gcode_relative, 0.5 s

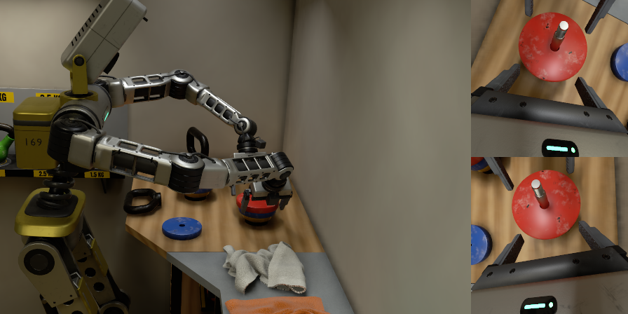R 573 -32 75, -9 54 -84, 98 18 1, 110. L 552 84 75, 10 -53 -84, -98 -19 0, 110. Base. Camera 330 -1621 813, 9 94 -34, 100 -7 6

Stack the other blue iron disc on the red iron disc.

T1 G91 G1 X1.1 Y-12.9 Z14.6
T2 G91 G1 X-4.2 Y16.9 Z22.6
